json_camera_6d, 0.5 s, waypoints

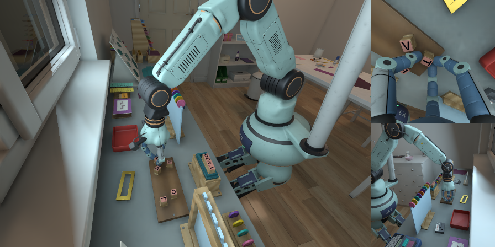R -105 117 630, -8 80 59, -43 -57 70, 16, tips 0 -30 147, 8 4 147, -9 3 147. Camera 515, 8 -80 -59
{"arm": {"position": [-0.105, 0.117, 0.630], "rotation": [-0.900, 0.195, -0.389, -0.427, -0.567, 0.705], "gripper": 0.016, "thumb": [0.000, -0.030, 0.147], "index": [0.008, 0.004, 0.147], "middle": [-0.009, 0.003, 0.147]}}

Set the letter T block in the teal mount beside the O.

{"arm": {"position": [-0.105, 0.117, 0.630], "rotation": [-0.900, 0.196, -0.389, -0.427, -0.567, 0.705], "gripper": 0.013, "thumb": [0.000, -0.024, 0.146], "index": [0.007, 0.004, 0.146], "middle": [-0.009, 0.003, 0.147]}}
